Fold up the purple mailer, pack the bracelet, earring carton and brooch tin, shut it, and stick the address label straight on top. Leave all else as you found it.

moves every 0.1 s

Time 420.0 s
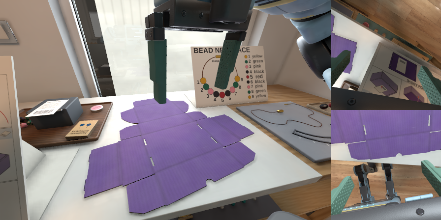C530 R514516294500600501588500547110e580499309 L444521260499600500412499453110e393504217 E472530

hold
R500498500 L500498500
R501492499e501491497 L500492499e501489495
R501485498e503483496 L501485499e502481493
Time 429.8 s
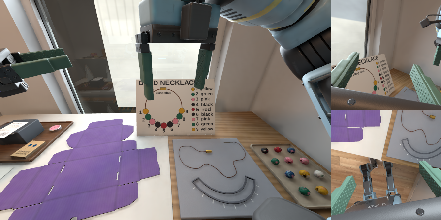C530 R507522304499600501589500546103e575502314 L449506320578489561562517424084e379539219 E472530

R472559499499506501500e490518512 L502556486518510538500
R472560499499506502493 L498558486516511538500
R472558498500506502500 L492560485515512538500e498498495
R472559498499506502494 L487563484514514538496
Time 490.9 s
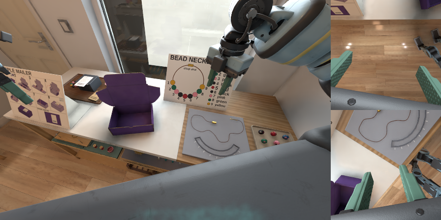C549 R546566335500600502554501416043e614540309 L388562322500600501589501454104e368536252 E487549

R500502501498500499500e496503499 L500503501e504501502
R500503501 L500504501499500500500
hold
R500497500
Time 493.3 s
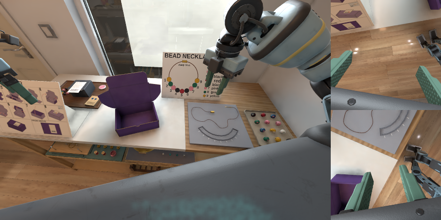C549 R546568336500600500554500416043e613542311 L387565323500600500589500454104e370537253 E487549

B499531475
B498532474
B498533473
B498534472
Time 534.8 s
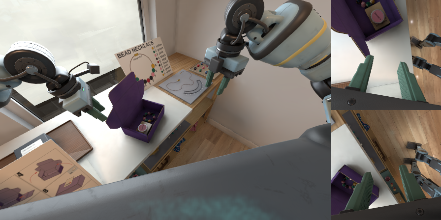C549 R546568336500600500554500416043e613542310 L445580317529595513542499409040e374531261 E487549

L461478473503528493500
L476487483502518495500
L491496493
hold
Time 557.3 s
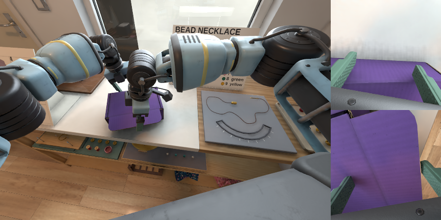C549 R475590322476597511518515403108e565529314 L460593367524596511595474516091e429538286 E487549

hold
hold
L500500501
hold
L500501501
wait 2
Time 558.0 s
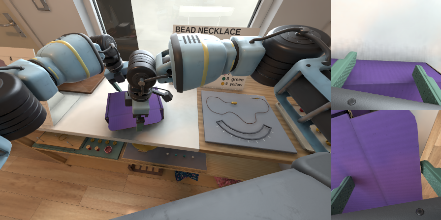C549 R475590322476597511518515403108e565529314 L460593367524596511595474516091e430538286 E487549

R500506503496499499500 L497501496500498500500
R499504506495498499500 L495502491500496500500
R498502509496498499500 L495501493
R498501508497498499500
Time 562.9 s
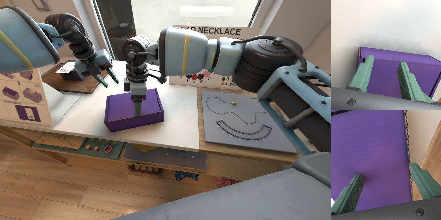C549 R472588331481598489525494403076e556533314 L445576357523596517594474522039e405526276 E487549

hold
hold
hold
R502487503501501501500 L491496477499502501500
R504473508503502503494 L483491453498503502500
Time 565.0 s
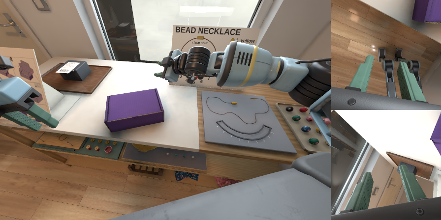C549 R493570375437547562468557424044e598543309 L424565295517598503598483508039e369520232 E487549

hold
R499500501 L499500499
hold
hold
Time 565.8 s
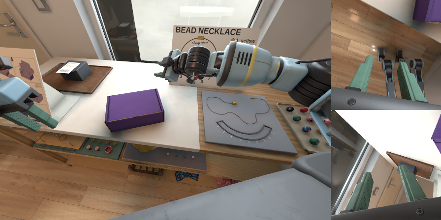C549 R493570376437547562468557424044e598543309 L424565295517599503598483508039e368520233 E487549

B517513517
B526521525
B534527532
B540531538
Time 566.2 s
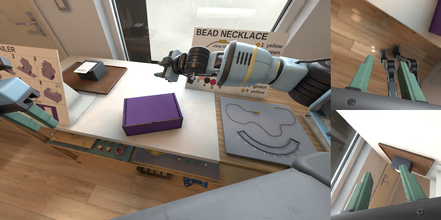C549 R493570375437547562468557424044e601543306 L424565295517599503598483508039e371520232 E487549

B543534542
B544536544
B544537544
B542535542
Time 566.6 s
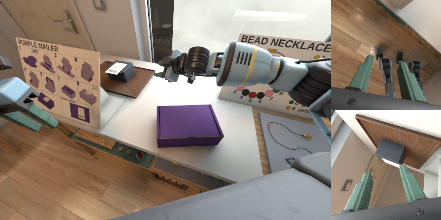C549 R493570375437547562468557424044e602543306 L424565295517598503598483508039e371520232 E487549

B537531537
L502499499 B532525531
B525519525
B517513517
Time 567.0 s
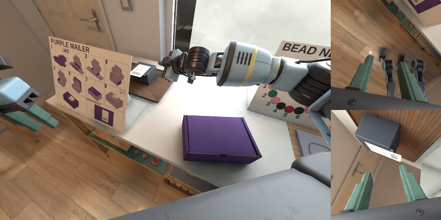C549 R493570375438547562468557424044e600542307 L424565295517598503598483508039e370520232 E487549

B508506508
hold
hold
hold
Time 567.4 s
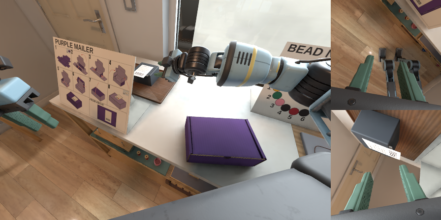C549 R493570376437547562468557424044e597543309 L424565295517598503598483508039e368520233 E487549

hold
hold
hold
hold
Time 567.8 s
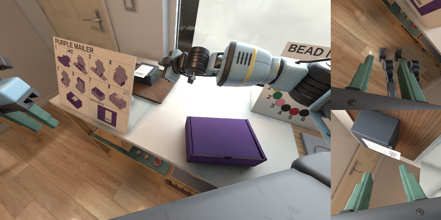C549 R493570376437547562468557424044e598543309 L424565295517598503598483508039e368520232 E487549

R483509507
R467518514
R462522516
R467519515501501500500
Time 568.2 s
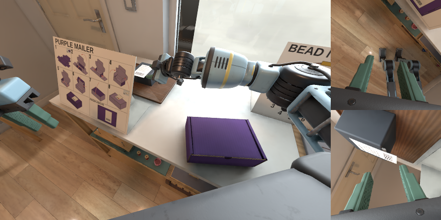C549 R482576380437548562468557424044e587546312 L424565295517598503598483508039e369520232 E487549

R471518512
R476517510e472507503
R486511507
hold
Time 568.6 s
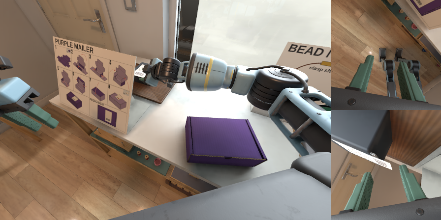C549 R472583385438547563468557425044e575550314 L424565295517598503598483508039e369520232 E487549

hold
hold
hold
hold
R491501506
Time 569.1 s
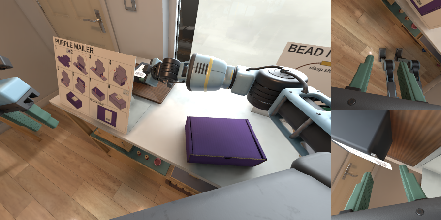C549 R472583384438547563468558425044e575550314 L424565295517598503598483508039e369520232 E487549

R482502513500501500500
R480506515
R486508515500500500478
R494502511
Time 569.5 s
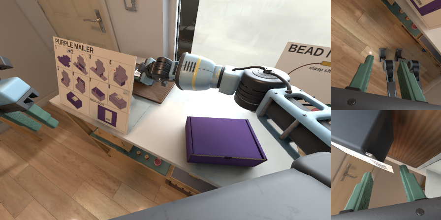C549 R465585390438547563467557425043e564550314 L424565295517598503598483508039e369520232 E487549

R499493506500500500460
R502489504500501500471
R503490506
R502498504
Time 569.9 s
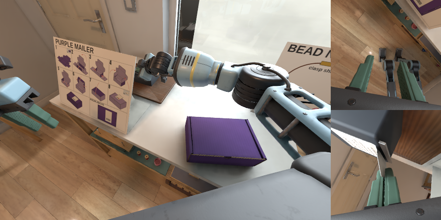C549 R465581393438546564466558426001e563548315 L424565295517598503598483508039e369520233 E487549

R500500500
R501492502
R501483504
R503477506
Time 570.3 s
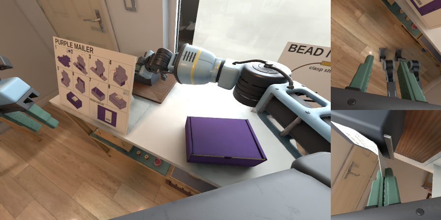C549 R466577394438547563467557425000e563546315 L424565295517598503598483508039e369520232 E487549

R503478507
R504478508
R503478508
R503478508
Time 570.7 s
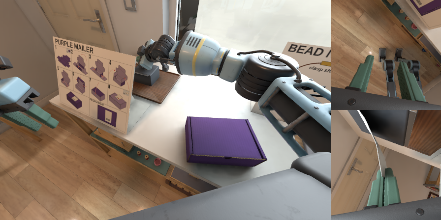C549 R467568397438547563467557425000e562541315 L424565295517598503598483508039e368520232 E487549

R503479508
R503487505
Re500494500
hold
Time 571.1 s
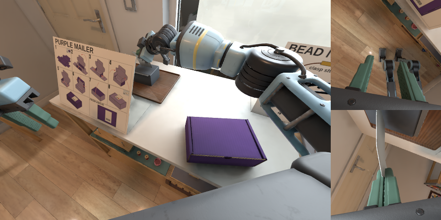C549 R468562399438547563467557425000e561537315 L424565295517598503598483508039e369520232 E487549

hold
R507489494500497500500
R515479486500492500500
R527481475500487500500
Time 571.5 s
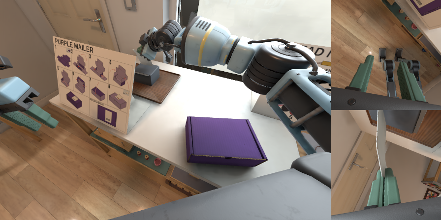C549 R471557396435547560471557423000e567535315 L424565295517598503598483508039e369520232 E487549

R534493466500483500500
R535499460500481500500
R531500455499481500500
R526500451499481500500
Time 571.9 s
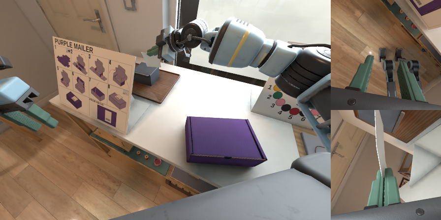C549 R485555380422547542491558419000e590538312 L424565295517598503598483508039e368520232 E487549

R522501448500481500500
R519501446500482501500
R517501446499482501500e531508485
R516501445499482500500
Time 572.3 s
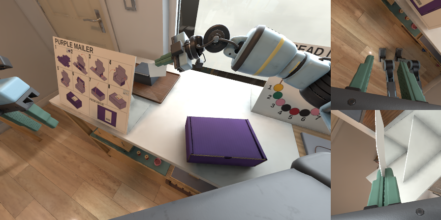C549 R494555358414546521512558419000e606543305 L424565295517598503598483508039e368520232 E487549

R514501448499484500500
R509501467499490500500
R503500488
R500501498
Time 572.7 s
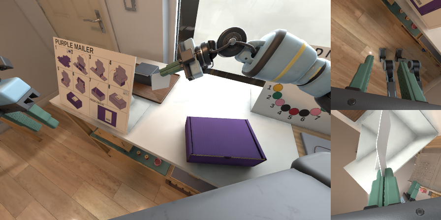C549 R498556344412547508524558422000e612545301 L424565295517598503598483508039e368520232 E487549

hold
B499500499
B495499491
B489498476
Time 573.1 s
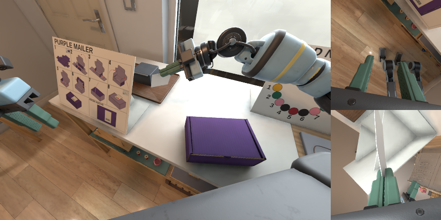C549 R498556343412547507524557422000e613545301 L424565295517598503598483508039e369520232 E487549

B481497458
B474497444
B470497436
B469497433
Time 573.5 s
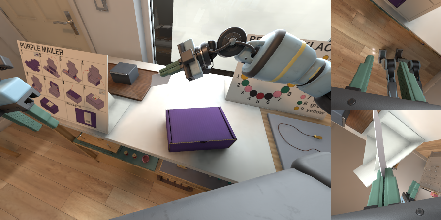C549 R498556343412547507524557422000e612545301 L424565295517598503598483508039e368520232 E487549

B469497434
B473497441
R499500500 B478497452
B485498467
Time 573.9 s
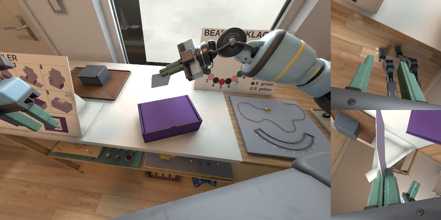C549 R498556344412547507524557422000e612546302 L424565295517599503598483508039e368520233 E487549

B493499484
hold
hold
hold
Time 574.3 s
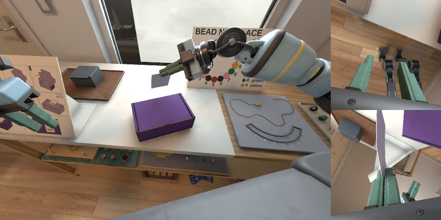C549 R498556343412547507524557422000e612545301 L424565295517598503598483508039e369520232 E487549

hold
hold
hold
hold
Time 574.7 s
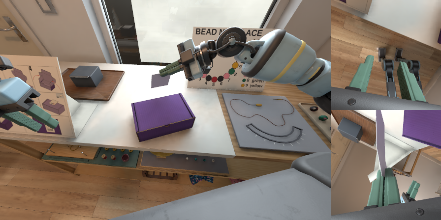C549 R498556343412547507524557422000e612545302 L424565295517598503598483508039e368520232 E487549

R505508483 L520505518501498499500
R509516468 L539509536502495499500
R510523469 L549511544503494499500
R507523479 L549511545503494498500e531495546
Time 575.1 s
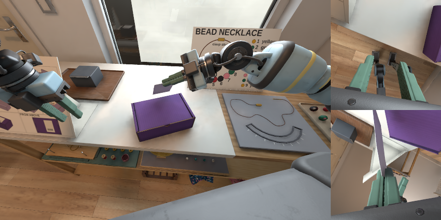C549 R501562334412547507524557422000e618547297 L437568307518598506597481513039e376519246 E487549

R502516489 L548511544504495498500e535495544
R500506496 L548511544504494498500e538497542
R500501500500499500500 L548511544504494498500
L548511544503494498500
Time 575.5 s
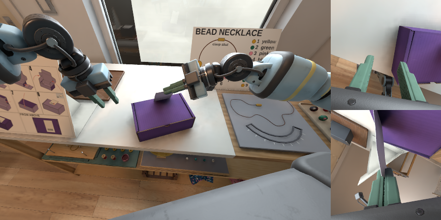C549 R501566331412547507524557422000e620549296 L458573326520597512595478520039e392518265 E487549

R500500500 L548511544503494498500
R500500499 L546510542504495498491
R502507494 L540507526502497498500
R503515489 L533504509499498499491
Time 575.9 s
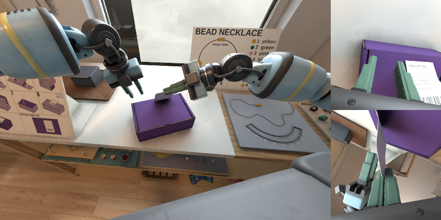C549 R502567330412547507525557422000e620549295 L477577341522596516593475526030e411522278 E487549

R504518487 L529502501497499499500
R504518486 L528501500497500499491
R505519487 L528502500497500499500
R504520488 L529503500497500500494e526500507
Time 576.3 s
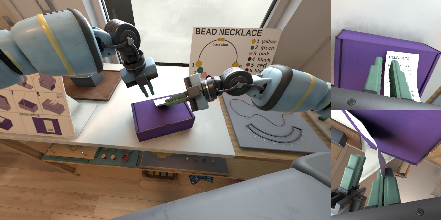C549 R503575325412547507524557422000e624552292 L489578341523597511593475528013e421523282 E487549

R503520489 L529503500497500500500
R503519490 L527503499497500499500
R502512493 L518510495
L508516491
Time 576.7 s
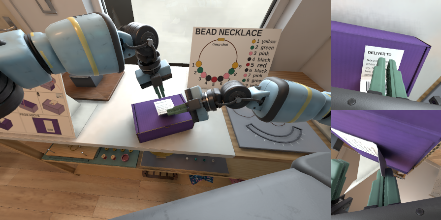C549 R505582321412547507524558422000e625554290 L500581341523597507593476529005e430524284 E487549

L502519491
L501519494
L501515497
L500510499
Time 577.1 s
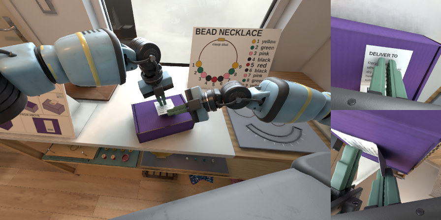C549 R505582321412547507524557422000e626554290 L501588338523597507593476529005e429527285 E487549

L499506500
hold
hold
R500501500500500500514
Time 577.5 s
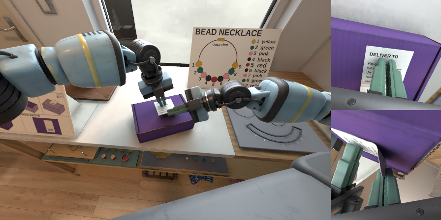C549 R505582321412547507525558422000e625554290 L501588338524597508592475529004e429528285 E487549

hold
hold
hold
R501499501
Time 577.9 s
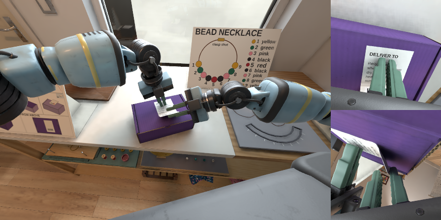C549 R505583321412547507525558422014e625554290 L501588338524597508592475529004e429528285 E487549

R509495500
R518490499
R522488499e517490484
R523487499500500500510e517488483 L500502500
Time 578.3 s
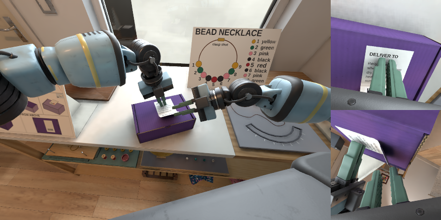C549 R511579320412547507525558422014e630552285 L501588338524597508592475529004e429528285 E487549

R524482498 L501491495
R527475497499500500513 L503480489
R528472496 L506481479
R528471496500500500510 L509493471
